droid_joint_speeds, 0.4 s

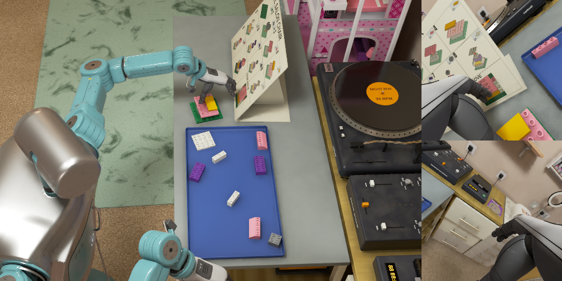R joints 119 37 -74 112 -106 99 -109, 533 -131 250, 0 0 -100, 100 0 0, 96, tips 15 -12 123, 21 106 124, 4 106 125. L joints -35 67 61 98 66 -62 17, 417 653 61, 4 3 -100, -89 -45 -5, 96, tips 16 12 123, 21 -105 125, 4 -103 126. Torso joints 180. Base. Camera 614 -685 1500, -10 62 -78, 98 18 2

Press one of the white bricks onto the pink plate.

[0.00, 0.00, 0.00, 0.00, 0.00, 0.00, 0.00, 0.00, 0.000, 0.000, 0.000, 0.000, 0.000, 0.000, 0.000, 0.000, 0.000, 0.01, 0.01, -0.04, 0.13, 0.02, -0.01, 0.01, 0.18, -0.001, -0.032, 0.003, 0.000, 0.035, 0.002, 0.000, 0.037, 0.000, 0.000, 0.000, 0.000, 0.000]
